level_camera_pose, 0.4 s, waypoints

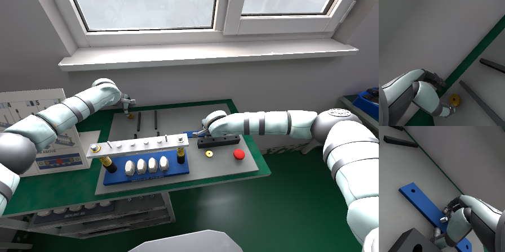R 83 542 423, 0 100 0, -11 0 99, 21, tips 13 14 90, 14 59 91, 5 37 63. L -278 490 518, 0 100 0, 13 0 -99, 44, tips 13 -11 105, 20 -67 105, 5 -67 105. Base. Head -9 41. Camera 551, 2 76 65, 100 -2 0
R521635356500600500489500599021t500500500i500500500m500500500 L431623380500600500513500401044t500500500i500500500m500500500 B500500500 E500500

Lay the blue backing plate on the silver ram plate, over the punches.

R521636355501600500489500599018t501503500i501495499m500500499 L431623380500600500513500401043
